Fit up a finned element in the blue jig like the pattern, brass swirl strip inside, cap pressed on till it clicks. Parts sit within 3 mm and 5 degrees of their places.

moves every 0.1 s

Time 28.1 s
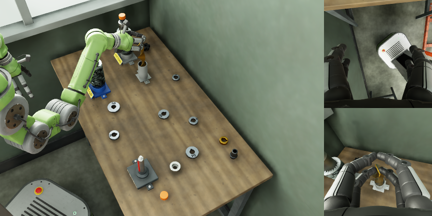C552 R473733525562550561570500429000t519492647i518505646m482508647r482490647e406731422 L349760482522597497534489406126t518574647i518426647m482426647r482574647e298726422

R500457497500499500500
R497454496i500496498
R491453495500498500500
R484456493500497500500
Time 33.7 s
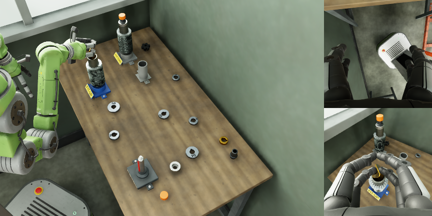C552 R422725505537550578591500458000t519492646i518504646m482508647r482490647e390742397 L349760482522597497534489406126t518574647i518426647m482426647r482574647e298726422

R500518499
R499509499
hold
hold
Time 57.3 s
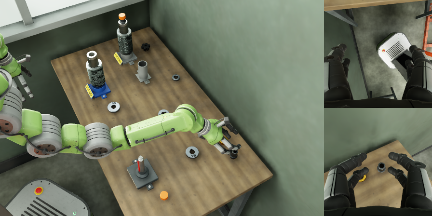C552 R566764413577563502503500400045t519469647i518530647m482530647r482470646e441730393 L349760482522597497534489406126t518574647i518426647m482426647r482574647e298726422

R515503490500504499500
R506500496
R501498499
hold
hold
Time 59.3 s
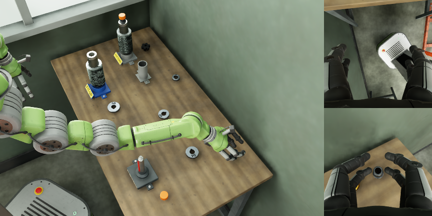C552 R571775411578563499499500400031t519476646i518523646m482524646r482477646e447727393 L349760482522597497534489406126t518574647i518426647m482426647r482574647e298726422

R498511499t500505500i500496500m500496500r500504500
R499505500i500495500m500495500
R499502500t500505500i500495500m500495500r500505500
Rt500505500i500496500m500496500r500504500
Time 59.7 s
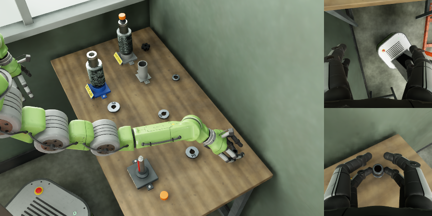C552 R571778411578563499499500400022t519481647i518519646m482520646r482480646e448726393 L349760482522597497534489406126t518574647i518426647m482426647r482574647e298726422

Rt500505500i500495500m500495500r500504500
Rt500505500i500495500m500501500r500499500
Rt500505500i500496500m500501500
Rt500505500i500495500
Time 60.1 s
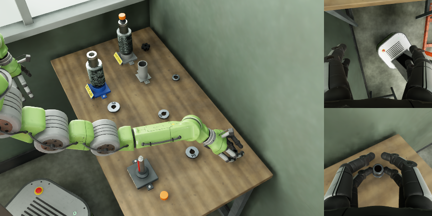C552 R570778411578563499499500400010t519488647i518514646m482519647r482480647e448726393 L349760482522597497534489406126t518574647i518426647m482426647r482574647e298726422

Rt500505500i500495500
Rt500505500i500495500
Rt500505500i500495500
Ri500495500
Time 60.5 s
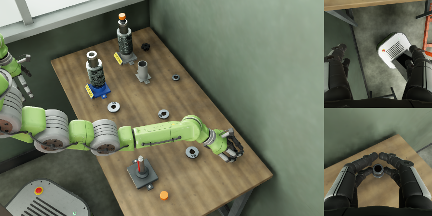C552 R571778411578563499499500400000t519494647i518509647m482519647r482480647e448726393 L349760482522597497534489406126t518574647i518426647m482426647r482574647e298726422

Rt500502499i500497499m500496499r500503499
Rt500512494i500482491m500481493r500519493
Rt500502500i500496500m500496500r500504500
Rt500502499i500496498m500498499r500502499
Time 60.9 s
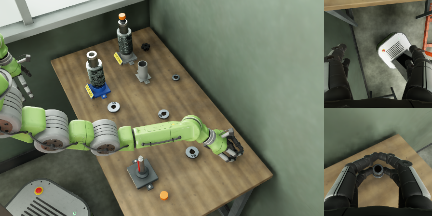C552 R571778411578563499499500400000t519495646i518507647m482517646r482482646e448726393 L349760482522598497534489406126t518574647i518426647m482426647r482574647e298726422

Rt500503499i500495498m500496499r500503499
Rt500504498
hold
R498495499t500503498
R498490499
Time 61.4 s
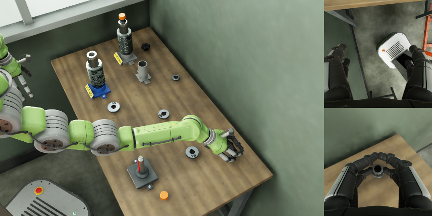C552 R570778411578563499499500400000t519495647i518507647m482517647r482481646e447727393 L349760482522598497534489406126t518574647i518426647m482426647r482574647e298726422

R496482501i500495498
R492477504501499500500
R483474510501497500500
R474474516500495500500i500496498
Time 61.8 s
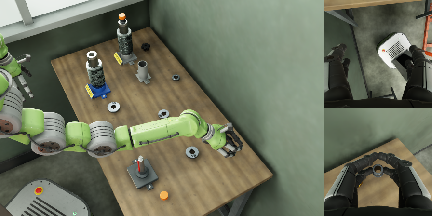C552 R567770413578563501501500400000t519494646i518507647m482517647r482481646e443729393 L349760482522598497534489406126t518574647i518426647m482426647r482574647e298726422

R464477521500493500500
R459480525500491500500
R456483527500491500500
R455483528500491500500
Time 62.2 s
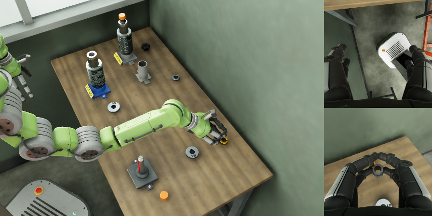C552 R551761423577563510513500401000t519494646i518507646m482517647r482481646e430736393 L349760482522598497534489406126t518574647i518426647m482426647r482574647e298726422

R455483528500491500500t500502499
R455483528500491500500
R455483528500491500500
R456483528500490500500
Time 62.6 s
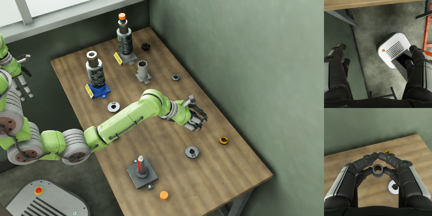C552 R532754435575563520525500403000t519494646i518507646m482517647r482481646e418740393 L349760482522598497534489406126t518574647i518426647m482426647r482574647e298726422

R456483528500490500500
R455483528500491500500
R455483528500491501500
R455483528500491501500e484503501
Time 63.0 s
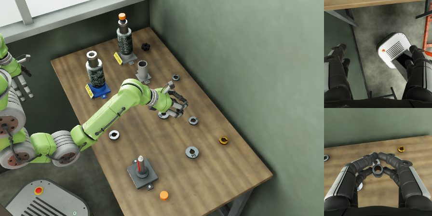C552 R516748446573562528537500407000t519494646i518507646m482517647r482481646e409742392 L349760482522598497534489406126t518574647i518426647m482426647r482574647e298726422

R456483529501491500500e485503501
R456483529500490500500e486501501
R456482528500490500500e487498501
R455483527500491501500e489499502
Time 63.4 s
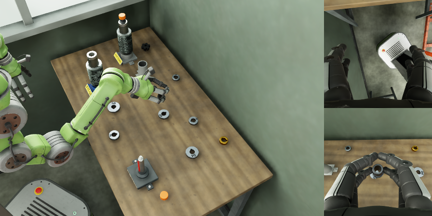C552 R495740459568562539550500414000t519494646i518507646m482517647r482481646e403742392 L349760482522598497534489406126t518574647i518426647m482426647r482574647e298726422

R455484528500491501500
R456483528500490500500
R456483528500490500500
R456483528501491500500
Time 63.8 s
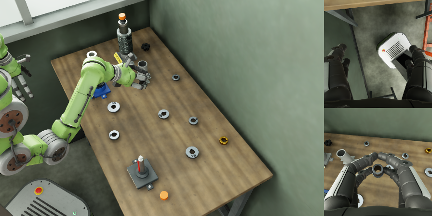C552 R476733471562563548561499421000t519494646i518507646m482517647r482481646e399741394 L349760482522597497534489406126t518574647i518426647m482426647r482574647e298726422

R456483528501491500500
R456484527500491501500
R456483527500490501500i500497498
R456483528500490500500
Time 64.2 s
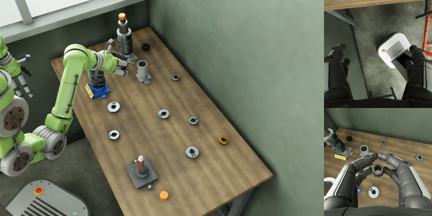C552 R457727484555563556571500430000t519494646i518507646m482517647r482481646e397739398 L349760482522597497534489406126t518574647i518426647m482426647r482574647e298726422

R456483528500491500500
R456483527500491500500
R457484527500490501500
R457484527501490501500
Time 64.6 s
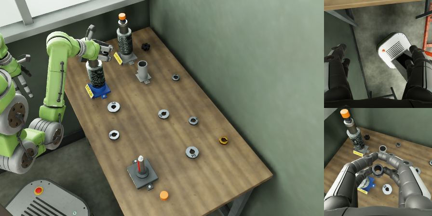C552 R438720496547563562580499440000t519494646i518507646m482517647r482481646e394735405 L349760482522597497534489406126t518574647i518426647m482426647r482574647e298726422

R461489524501492500500
R467495520500493500500
R477502513500495500500
R487507507501497500500
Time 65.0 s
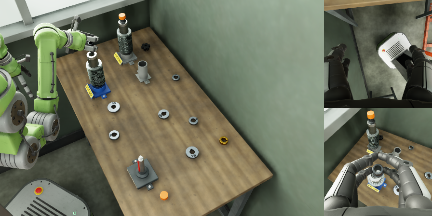C552 R424718505541563566585499448000t519494646i518507646m482517647r482481646e391733409 L349760482522597497534489406126t518574647i518426647m482426647r482574647e298726422

R494508503
R498506500500499501500
R500503499
hold
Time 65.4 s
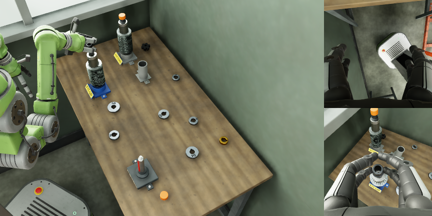C552 R422721506539563567586500449000t519494646i518507646m482517647r482481646e391734409 L349760482522597497534489406126t518574647i518426647m482426647r482574647e298726422

Ri500496499
hold
hold
hold
R500499498
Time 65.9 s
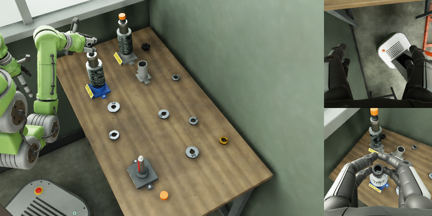C552 R423721506539563567586500449000t519494646i518507646m482517647r482481646e391734408 L349760482522597497534489406126t518574647i518426647m482426647r482574647e298726422

R500499497
R500499497
hold
hold
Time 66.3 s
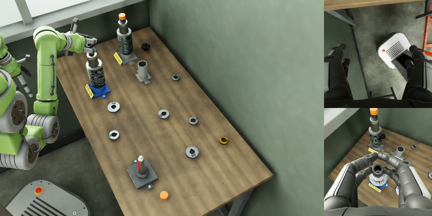C552 R423721505539563567586500449000t519494646i518507646m482517647r482481646e391734408 L349760482522597497534489406126t518574647i518426647m482426647r482574647e298726422

R500500499
R500501499
R500503499
R499505499
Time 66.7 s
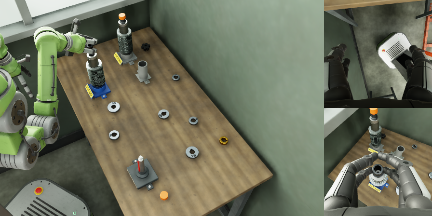C552 R423722506539563567586500449000t519494646i518507646m482517647r482481646e391735408 L349760482522597497534489406126t518574647i518426647m482426647r482574647e298726422

R499506499
R499505499
R500505498
R500505498
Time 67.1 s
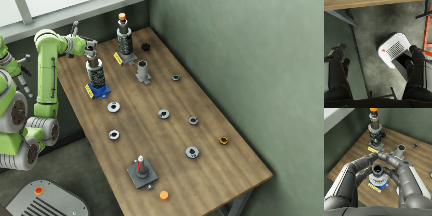C552 R423724506539563567586500449000t519494646i518507646m482517647r482481646e391736406 L349760482522597497534489406126t518574647i518426647m482426647r482574647e298726422

R500504499
R500502499
R500501499
hold
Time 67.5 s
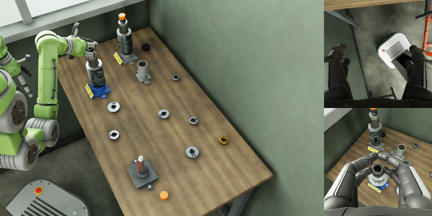C552 R423726505539563567586500449000t519494646i518507646m482517647r482481646e391737406 L349760482522597497534489406126t518574647i518426647m482426647r482574647e298726422

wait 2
Rt500496499i500502499m500499499r500502499
Rt500486501i500513501m500504500r500497500
Rt500480500i500520500m500508500r500493500
Rm500508500
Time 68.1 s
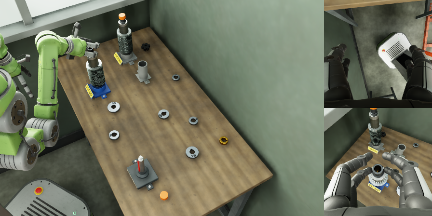C552 R423726505539563567586500449026t519478647i518520647m482522646r482477646e391737406 L349760482522597497534489406126t518574647i518426647m482426647r482574647e298726422

Rt500491500
Ri500504500
hold
R499498499t500497500i500504500m500504500r500496500
R499494499t500493500i500508500m500508500r500491500
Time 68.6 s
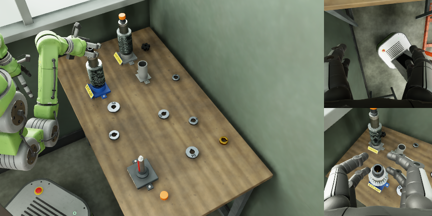C552 R423726505539563567586500449039t519473647i518527646m482527646r482474646e391737406 L349760482522597497534489406126t518574647i518426647m482426647r482574647e298726422

R500488498t500493500
R504480495500501500500
R510476491500503501500
R518481484500506502500
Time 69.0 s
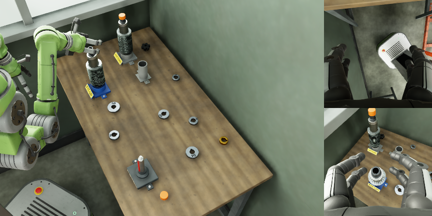C552 R425718504540563566585501448052t519466647i518534646m482534646r482466646e392733408 L349760482522597497534489406126t518574647i518426647m482426647r482574647e298726422

R527489477499508503500m500501500
R534499470498510504500
R539507466498512504500
R540512464498513504500
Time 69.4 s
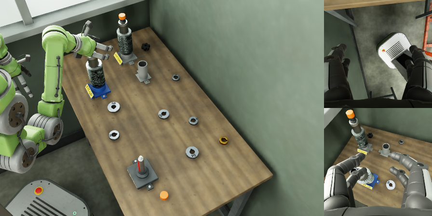C552 R438717492545567559577504436053t519466647i518534646m482534646r482466646e395732405 L349760482522597497534489406126t518574647i518426647m482426647r482574647e298726422

R539513464498513505500
R538514463498514505500
R537514462498514504500
R536514461498513504500
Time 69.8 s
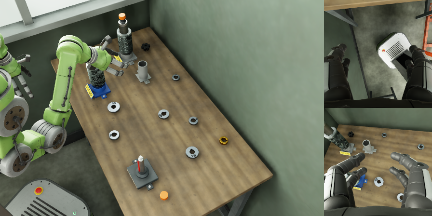C552 R455724477551571548563507423053t519466647i518534646m482534646r482466646e398734399 L349760482522597497534489406126t518574647i518426647m482426647r482574647e298726422

R535514460498513504500
R533514460498514505500
R531514458498514505500
R529514456498514504500
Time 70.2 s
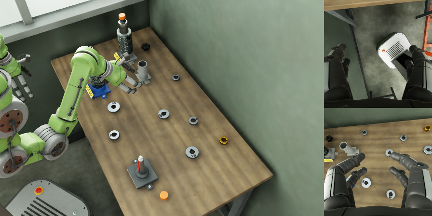C552 R470730459553576537546510412053t519466647i518534646m482534646r482466646e400735394 L349760482522597497534489406126t518574647i518426647m482426647r482574647e298726422

R528514455498513504500
R526514454498513505500
R524514454497514505500
R522514453497514504500
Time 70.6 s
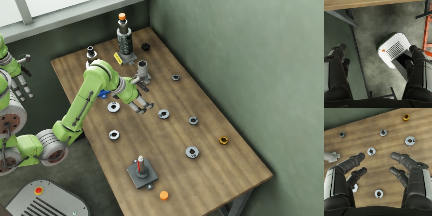C552 R481736440554581524528510404053t519466647i518534646m482534646r482466646e401736390 L349760482522597497534489406126t518574647i518426647m482426647r482574647e298726422

R520514451498514504500
R518514450498513504500
R516514450498513505500
R514514450498513505500
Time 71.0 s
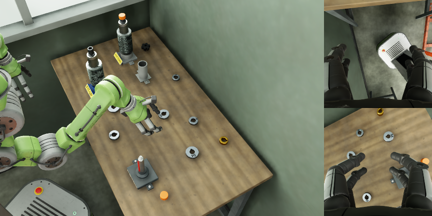C552 R490743419551585512509509401053t519466647i518534646m482534646r482466646e402737386 L349760482522597497534489406126t518574647i518426647m482426647r482574647e298726422

R512514449497513504500
R511517450497513504500
R509522452498513504500
R508526454498512504500
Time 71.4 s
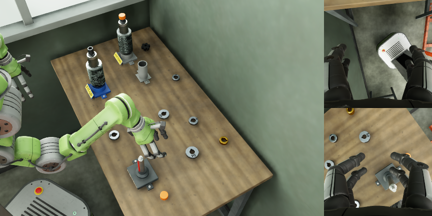C552 R494749400547588502492506401053t519466647i518534646m482534646r482466646e403737382 L349760482522597497534489406126t518574647i518426647m482426647r482574647e298726422

R507529456498511504500
R506532457498510503500
R506533458498510503500
R505531463498509503500
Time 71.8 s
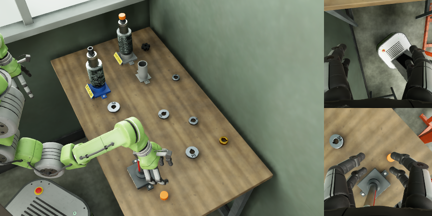C552 R498765379541591492474503403053t519466647i518534646m482534646r482466646e403741380 L349760482522597497534489406126t518574647i518426647m482426647r482574647e298726422

R504526469499508502500
R502519478499505502500
R500511486499503501500
R499505494
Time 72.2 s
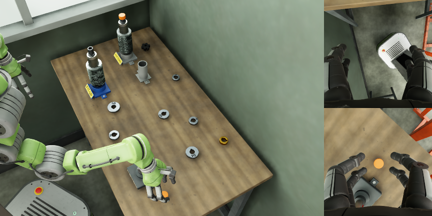C552 R499773369537592488467501406053t519466647i518534646m482534646r482466646e404742378 L349760482522597497534489406126t518574647i518426647m482426647r482574647e298726422

R499501498
hold
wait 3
R499499501
hold
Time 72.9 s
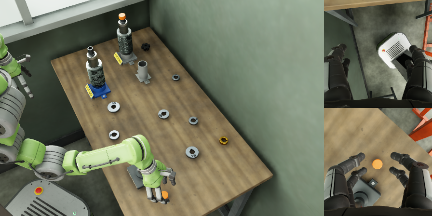C552 R499774368537592487466500406053t519466647i518534646m482534646r482466646e404742378 L349760482522597497534489406126t518574647i518426647m482426647r482574647e298726422

R500499501
hold
R499500500
hold
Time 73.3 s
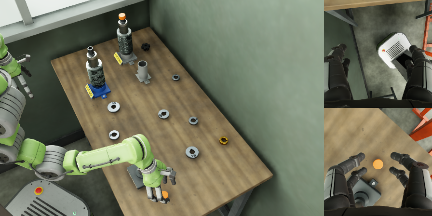C552 R499774368537592487466500406053t519466647i518534646m482534646r482466646e404742378 L349760482522597497534489406126t518574647i518426647m482426647r482574647e298726422

R500502499t500505500i500495500m500495500r500505500
R502506499500501500500
R503511499t500505500
R504516499t500504499i500495499m500495499r500505499
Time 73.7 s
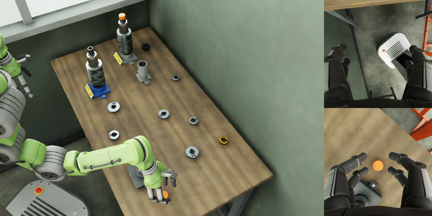C552 R500777368537592487465500406044t519470647i518530646m482530646r482470646e404743378 L349760482522597497534489406126t518574647i518426647m482426647r482574647e298726422

R502518499t500515496i500479494m500479494r500521494
R501515499t500503499i500496499m500495499r500505499
R499511500t500511497i500485496m500485496r500515496
R499508500t500497502i500505503m500504503r500496503
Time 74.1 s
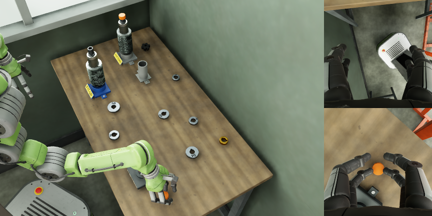C552 R501783368537592487465500406024t519479645i518519644m482519643r482481644e404744378 L349760482522597497534489406126t518574647i518426647m482426647r482574647e298726422

R498508500t500500502i500501503m500506503r500494503
Rt500499502i500502503
R500504499t500503501i500498501
Rt500504500i500496500
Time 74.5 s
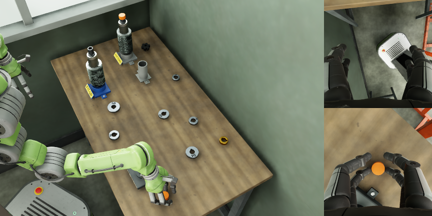C552 R501785368537592487465500406023t519480646i518519646m482523646r482477646e403745378 L349760482522597497534489406126t518574647i518426647m482426647r482574647e298726422

Rt500504500i500496500
Rt500505500i500496500
Rt500504500i500496500
Rt500504500i500495500
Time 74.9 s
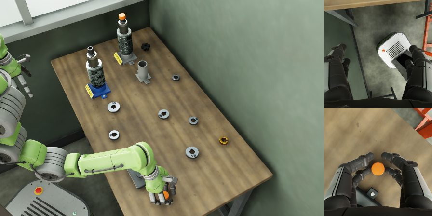C552 R501785368537592487465500406013t519486646i518514646m482523646r482476646e403745378 L349760482522597497534489406126t518574647i518426647m482426647r482574647e298726422

Rt500504500
Rt500504500i500495500
Rt500504500i500495500
Rt500504500i500495500
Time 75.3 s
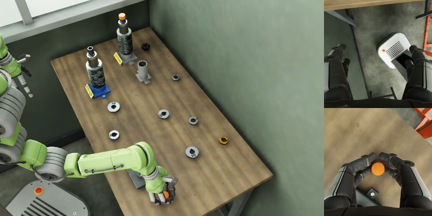C552 R501785368537592487465500406003t519491646i518509647m482523646r482476646e403745378 L349760482522597497534489406126t518574647i518426647m482426647r482574647e298726422

Rt500504500i500495500
Rt500504500
Rt500513493i500481489m500480493r500520493
Rt500518490i500473484m500472489r500528489
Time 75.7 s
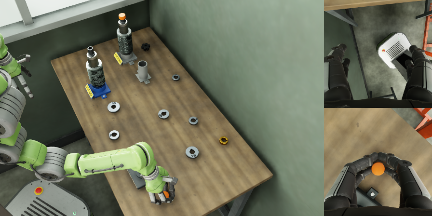C552 R501785368537592487465500406000t519495646i518505646m482520645r482480645e403745378 L349760482522597497534489406126t518574647i518426647m482426647r482574647e298726422

Rt500511494i500483491m500484495r500516495
Rt500503499i500494498m500496500r500505500
Rt500501499i500497498m500498500r500502500
Rt500501499i500497498
hold
